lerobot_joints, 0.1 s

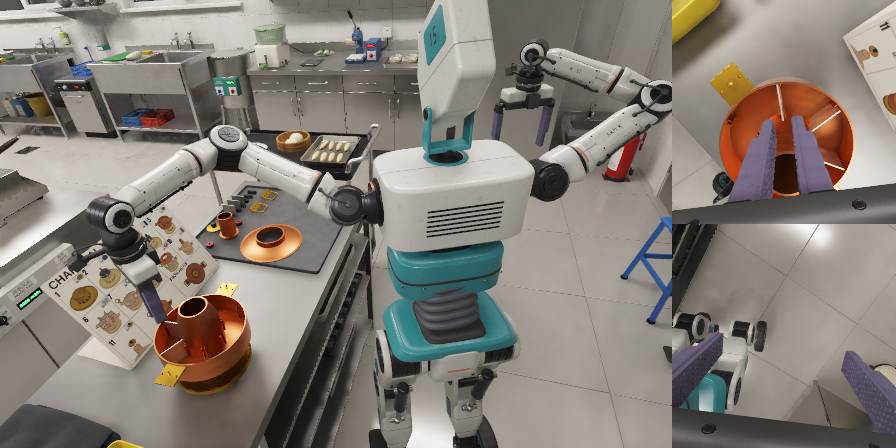R joints -16 115 54 118 -50 106 -131, 298 -308 329, 0 0 -100, 0 -100 0, 128. L joints 143 54 51 81 61 87 -16, -94 689 233, 0 1 -100, 78 63 0, 18. Torso joints 377. Base. Camera -753 323 859, 82 -5 -57, -12 -99 -8
{"right_j1.pos": -16.5, "right_j2.pos": 115.4, "right_j3.pos": 54.2, "right_j4.pos": 117.7, "right_j5.pos": -50.2, "right_j6.pos": 106.4, "right_j7.pos": -130.6, "right_grip.pos": 100, "left_j1.pos": 142.7, "left_j2.pos": 53.7, "left_j3.pos": 51.0, "left_j4.pos": 81.3, "left_j5.pos": 61.2, "left_j6.pos": 87.1, "left_j7.pos": -15.9, "left_grip.pos": 14, "t1.pos": 377.3, "forward.pos": 0.0, "left.pos": 0.0, "turn_left.pos": 0.0}

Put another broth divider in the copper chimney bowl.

{"right_j1.pos": -16.7, "right_j2.pos": 115.4, "right_j3.pos": 54.0, "right_j4.pos": 117.4, "right_j5.pos": -50.4, "right_j6.pos": 106.4, "right_j7.pos": -131.0, "right_grip.pos": 100, "left_j1.pos": 142.2, "left_j2.pos": 53.2, "left_j3.pos": 51.6, "left_j4.pos": 81.7, "left_j5.pos": 61.1, "left_j6.pos": 87.0, "left_j7.pos": -15.7, "left_grip.pos": 14, "t1.pos": 377.3, "forward.pos": 26.2, "left.pos": -0.9, "turn_left.pos": -2.6}
